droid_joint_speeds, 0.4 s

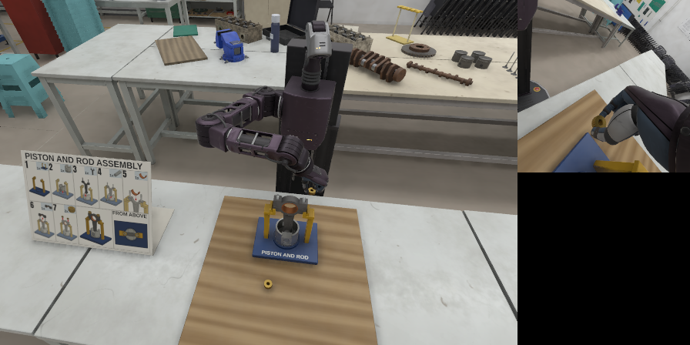R joints 98 20 -86 103 119 -66 -34, 372 85 158, -1 -5 -100, -41 91 -4, 10, tips 13 23 105, 13 54 105, 6 37 53, -8 35 47, -18 35 43. Torso joints 559. Base. Camera 998 111 789, -70 -23 -68, -30 95 0

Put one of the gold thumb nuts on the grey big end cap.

[0.45, -0.02, -0.06, -0.62, 0.28, -0.14, 0.08, 1.00, 0.000, 0.000, 0.000, 0.000, 0.000, 0.000, 0.000, 0.000, 0.000, 0.000, 0.000, 0.000, 0.000, 0.000, 0.000, 0.000, 0.000, 0.000, 0.000]
